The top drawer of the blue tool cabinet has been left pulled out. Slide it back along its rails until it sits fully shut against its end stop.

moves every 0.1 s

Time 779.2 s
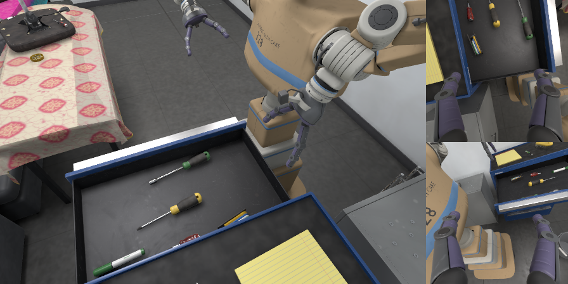C550 R494610459541544420409529470126t500426646i500574647e487563568 L541616351462592494476497597126t500575646i500426647e623541350

R501499501 L501499501t500499500i500501500
L499500500501500502500t500488500i500512500
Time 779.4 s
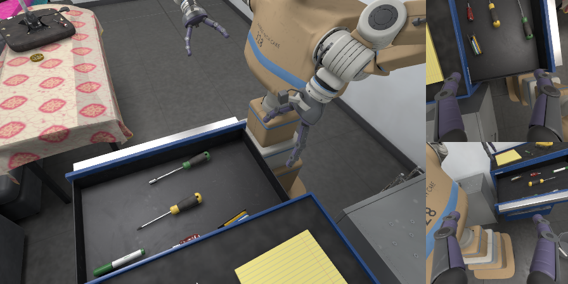C550 R494610459541544420409529470126t500426646i500574647e487563568 L541616351462592494476496597126t500574646i500427647e623541350

L496501499504500506500
L492502498507500510500t500489500i500511500
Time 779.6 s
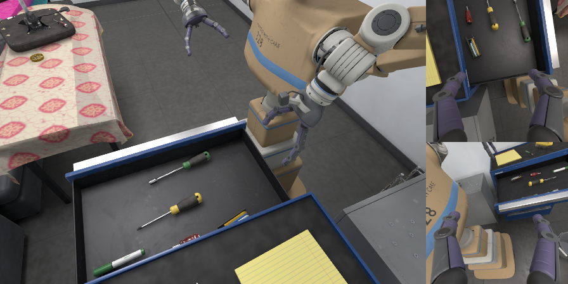C550 R494610459541544420409529470126t500426646i500574647e487563568 L539617350457590497476492597110t500564646i500437647e624544348

L489504497510500513500t500493500i500511500
L486506497512500514500t500494500i500511500
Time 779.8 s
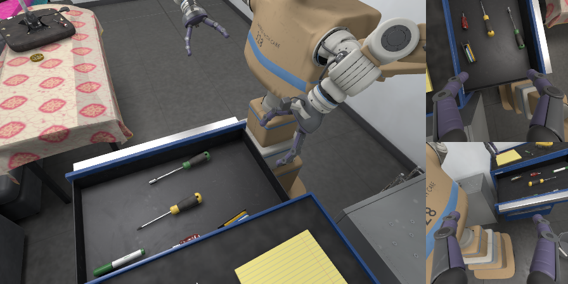C550 R494610459541544420409529470126t500426646i500574647e487563568 L536618350449586504478482596101t500560647i500442647e627551344

L483508498514499514500t500495500i500511500
L480508500514498514500t500494500i500511500
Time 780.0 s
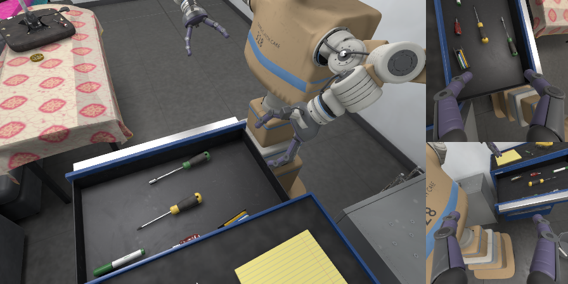C550 R494610459541544420409529470126t500426646i500574647e487563568 L533619349442581511479473594093t500557646i500447647e629561339

L478507502515497513500t500493500i500511500
L475506505515495512500t500493500i500511500
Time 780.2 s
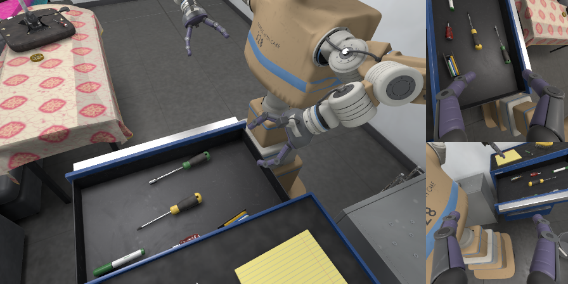C550 R494610459541544420409529470126t500426646i500574647e487563568 L527621350433572519481458589080t500552646i500455647e630567337

L472506508515494511500t500492500i500504500
L468505511516493510500t500492500i500505500
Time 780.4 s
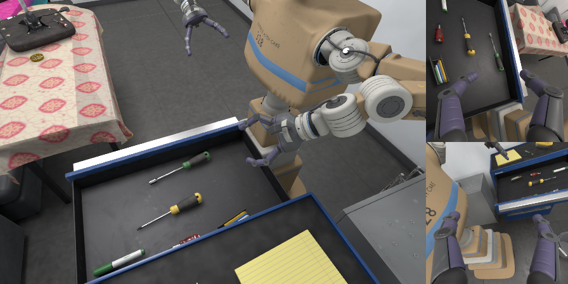C550 R494610459541544420409529470126t500426646i500574647e487563568 L520622352427564524480447583072t500547646i500459647e628572334

L464504515517492509500t500492500
L460502520517490508500t500492500
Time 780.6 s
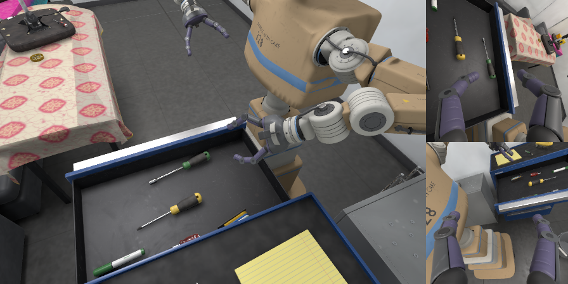C550 R494610459541544420409529470126t500426646i500574647e487563568 L512623355422556527479436574065t500542646i500461647e624577331

L458501524515489507500t500500499i500507499
L456501528515488506500t500490498i500521496
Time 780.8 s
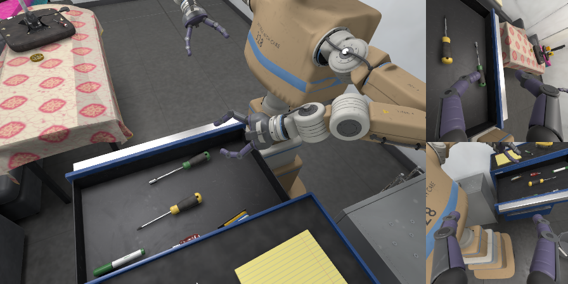C550 R494610459541544420409529470126t500426646i500574647e487563568 L503624360418550527477427565060t500541646i500464646e616585327

L454500531515487505500t500495499i500507499
L453500534514486505500t500498500i500495500
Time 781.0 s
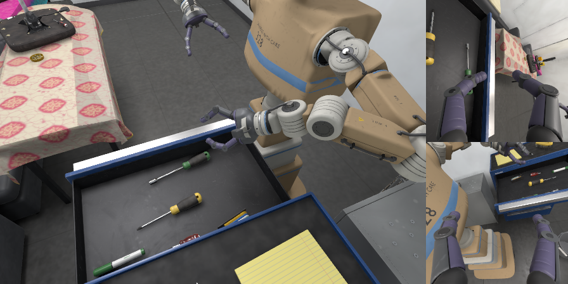C550 R494610459541544420409529470126t500426646i500574647e487563568 L496624364415546525474422557044t500535645i500474645e606596324

L453501536513484504500t500503501i500488502
L457503536512483502500
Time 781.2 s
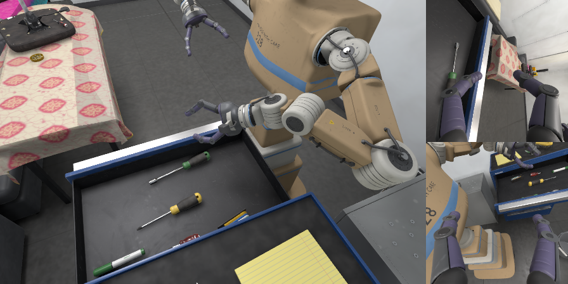C550 R494610459541544420409529470126t500426646i500574647e487563568 L483625373410540518470415543056t500537646i500464646e591607325

L458504538511483502500
L461507537510482502500i500499500e429526530
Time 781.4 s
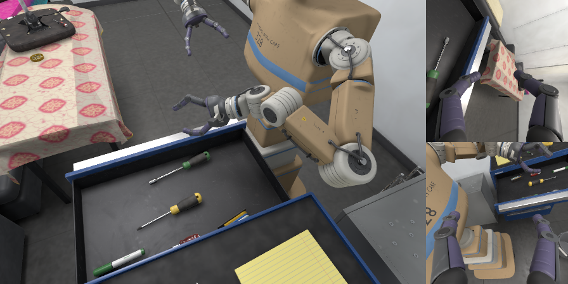C550 R494610459541544420409529470126t500426646i500574647e487563569 L474626380408538511467411532059t500538646i500463647e576614329

L463509536509481501500e432523538
L468511533508480501500e441521543
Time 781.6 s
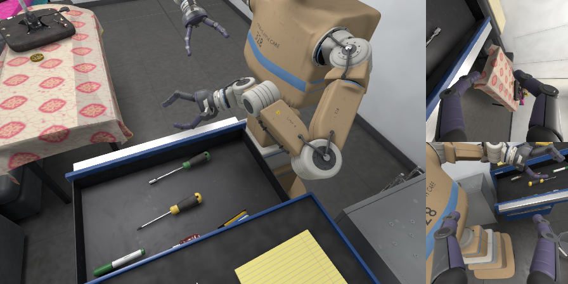C550 R494610459541544420409529470126t500426646i500574647e487563569 L466628387407538501463409521059t500538646i500463647e562619336

L473513531507480501500
L478517527506480500500
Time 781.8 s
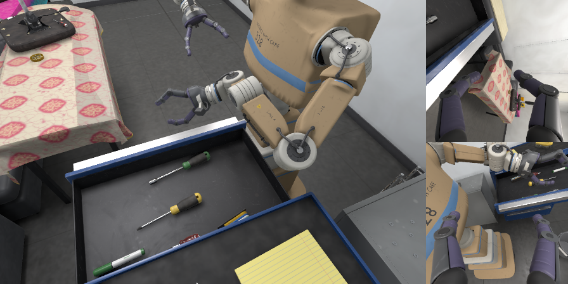C550 R494610459541544420409529470126t500426646i500574647e487563569 L461632393408538490461408511059t500538646i500463647e552623345

L481520523505479500500
L485522518504479501500
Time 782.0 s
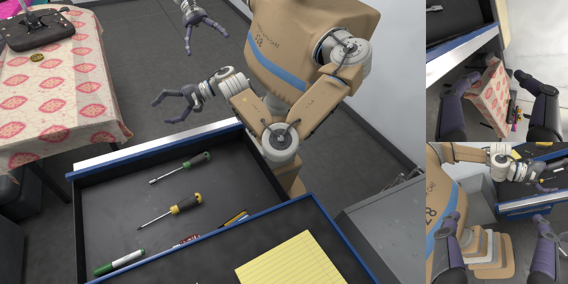C550 R494610459541544420409529470126t500426646i500574647e487563569 L457637397410538478460408502059t500538646i500463647e544622352

L489523515503480501500
L493526512502480500500
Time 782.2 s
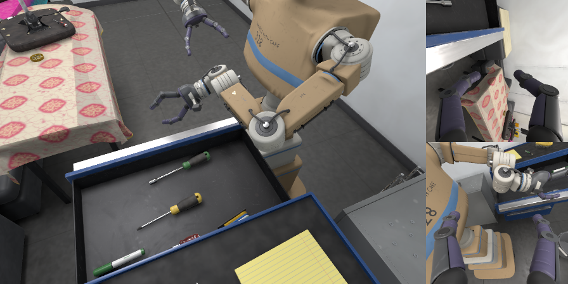C550 R494610459541544420409529470126t500426646i500574647e487563569 L454642400414538466461408495059t500538646i500463647e537620359

L497528509501480500500
L500529505500479501500
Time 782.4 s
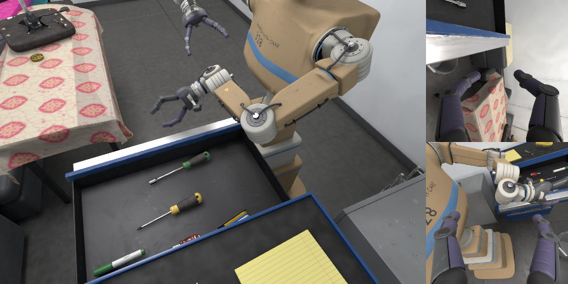C550 R494610459541544420409529470126t500426646i500574647e487563569 L454647401418538457462408490059t500538646i500463647e533621368

L503530501500480501500
L505530498499481500500
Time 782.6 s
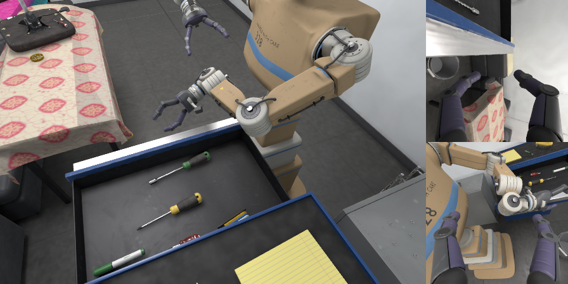C550 R494610459541544420409529470126t500426646i500574647e487563569 L454655401427537443465408484059t500538646i500463647e530622376

L507527495499483500500
L507520495499487500500
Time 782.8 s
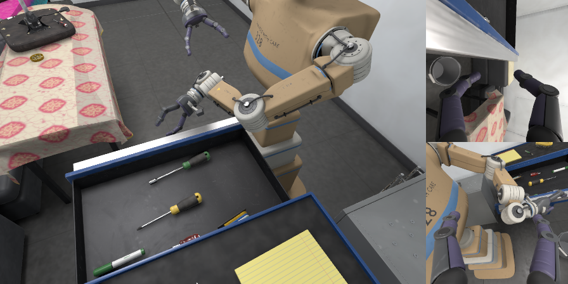C550 R494610459541544420409529470126t500426646i500574647e487563568 L455660400434537434467407481059t500538646i500463647e530624382

L506514495499491501500
L504508496499495500500
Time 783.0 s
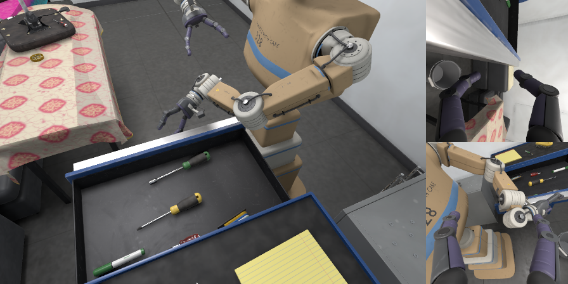C550 R494610459541544420409529470126t500426646i500574647e487563568 L456663399438536430469407480059t500538646i500463647e530625386

hold
hold
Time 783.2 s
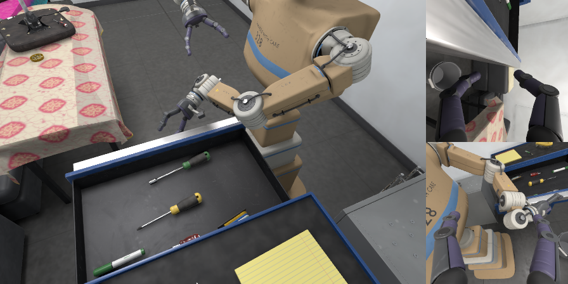C550 R494610459541544420409529470126t500426646i500574647e487563568 L456663399439536430469407480059t500538646i500463647e530625387

hold
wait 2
L502497499
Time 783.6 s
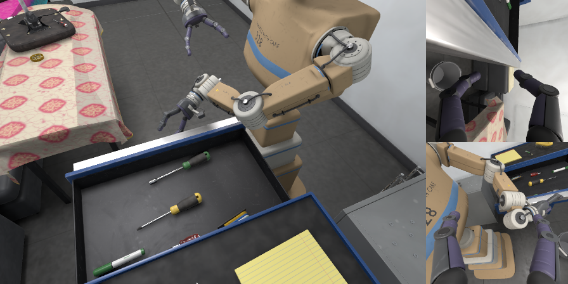C550 R494610459541544420409529470126t500426646i500574647e487563568 L456663399439536430469407480059t500538646i500463647e530625387

L503497499
hold
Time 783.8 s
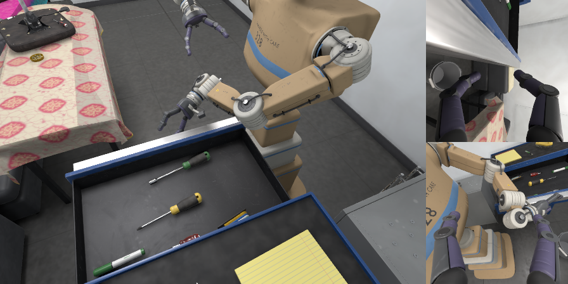C550 R494610459541544420409529470126t500426646i500574647e487563568 L457663399439536430468407480059t500538646i500463647e530625386

hold
L501498499
hold
L503498495500497501500t500497500i500504500
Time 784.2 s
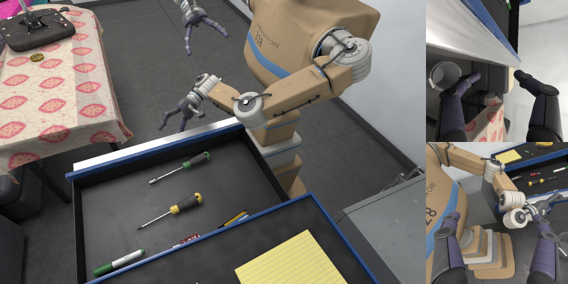C550 R494610459541544420409529470126t500426646i500574647e487563568 L457663399439536430469407480059t500538646i500463647e530625386

L507498486500492501500t500488498i500517497
L509499480500490500500t500495500i500505500
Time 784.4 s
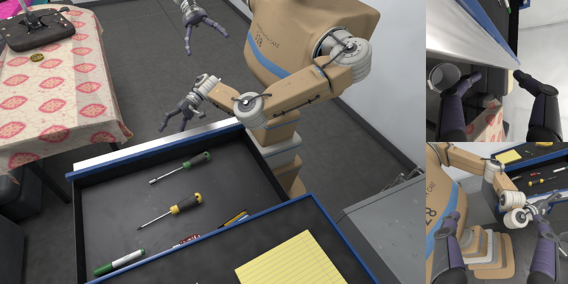C550 R494610459541544420409529470126t500426646i500574647e487563568 L458663396442536427470407478051t500535646i500467646e530626386

L508499481500491500500t500496500i500504500
L506499487500494500500t500494499i500508499
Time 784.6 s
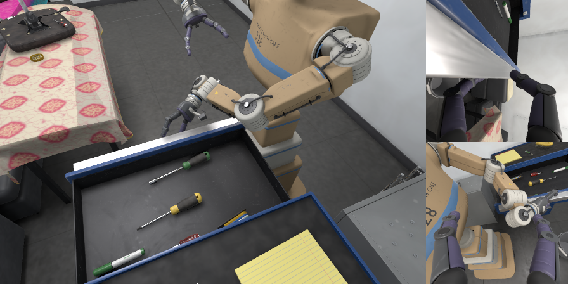C550 R494610459541544420409529470126t500426646i500574647e487563568 L459663392447536423472407476044t500531646i500471646e530626385

Lt500499500i500499500
L502498498
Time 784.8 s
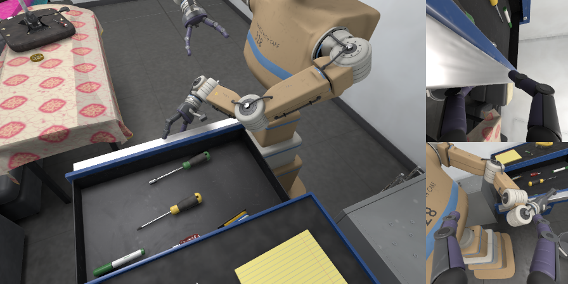C550 R494610459541544420409529470126t500426646i500574647e487563569 L460663391449536422472407476036t500527645i500475645e531627385

Lt500503501i500495501
Lt500496501i500503501
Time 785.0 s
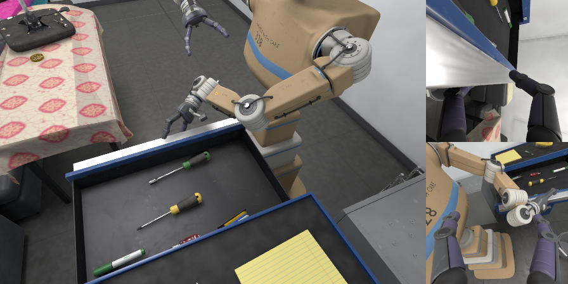C550 R494610459541544420409529470126t500426646i500574647e487563569 L460663391449536422472407476042t500530646i500471646e531627385

Li500504501
hold
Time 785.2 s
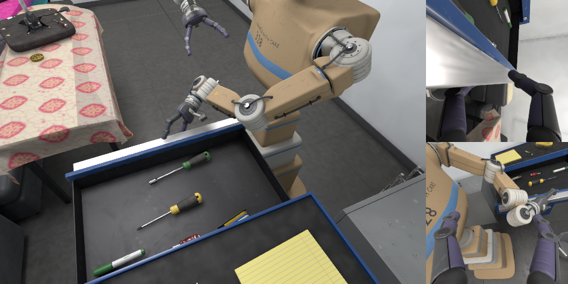C550 R494610459541544420409529470126t500426646i500574647e487563569 L460663391449536422472407476036t500527646i500473647e531626385

Lt500494500i500505500
Lt500494500i500506500
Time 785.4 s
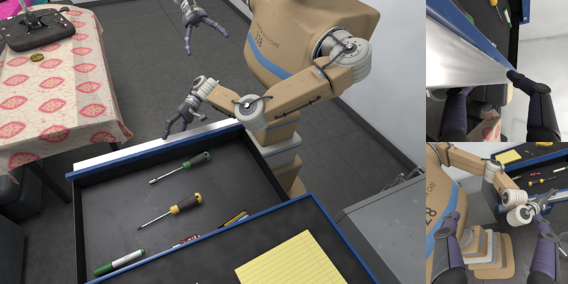C550 R494610459541544420409529470126t500426646i500574647e487563569 L460663391449536422472407476032t500524646i500475647e531626385

Lt500494500
Lt500494500i500505500
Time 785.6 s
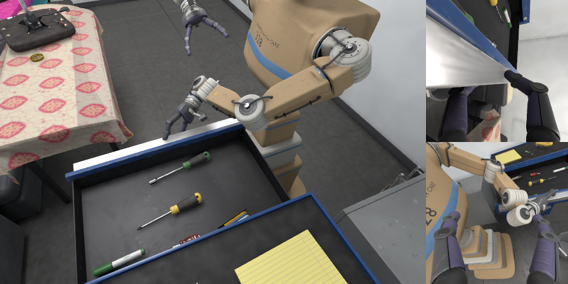C550 R494610459541544420409529470126t500426646i500574647e487563569 L460663391449536422472407476024t500520646i500479647e531626385

Lt500494500i500506500
Lt500494500i500506500
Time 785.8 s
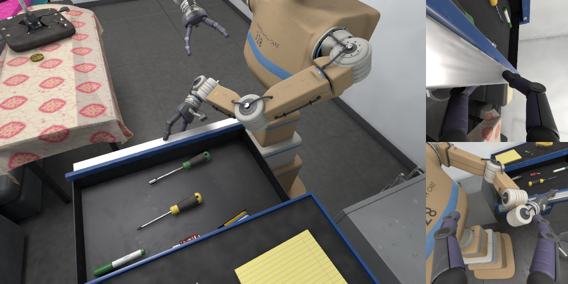C550 R494610459541544420409529470126t500426646i500574647e487563569 L460663391449536422472407476019t500517646i500481647e531626385

Lt500499500i500503500
Lt500491496i500512495
Lt500483492i500524489
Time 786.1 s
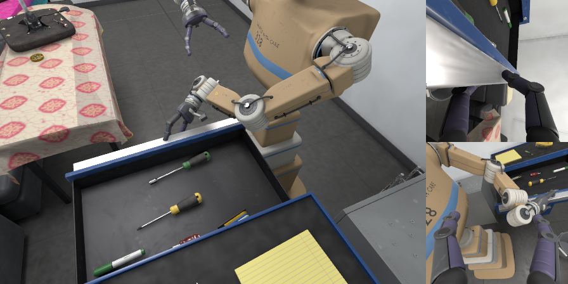C550 R494610459541544420409529470126t500426646i500574647e487563568 L460663391449536422472407476017t500516647i500482647e531626385

Lt500476487i500533481
Lt500476487
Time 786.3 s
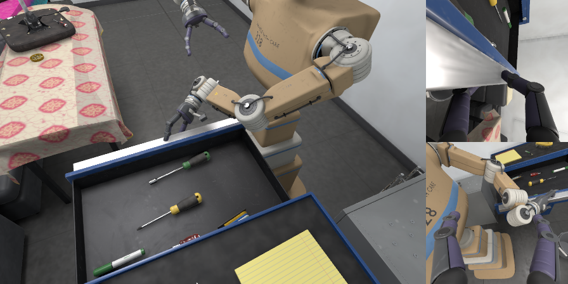C550 R494610459541544420409529470126t500426646i500574647e487563568 L460663390449535422472407476010t500514646i500487645e531626385

L502499499t500475487i500530483
L504499496i500528485
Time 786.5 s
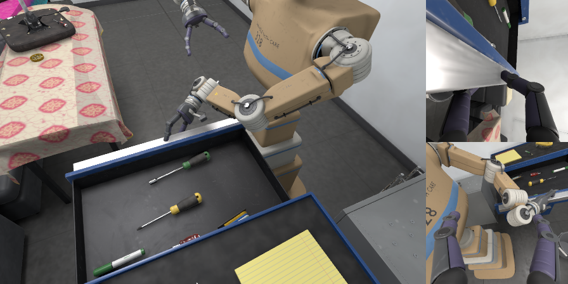C550 R494610459541544420409529470126t500426646i500574647e487563569 L460663390449535421472407477008t500513645i500489643e531626385

L506499492i500527486
L508499486501498499500
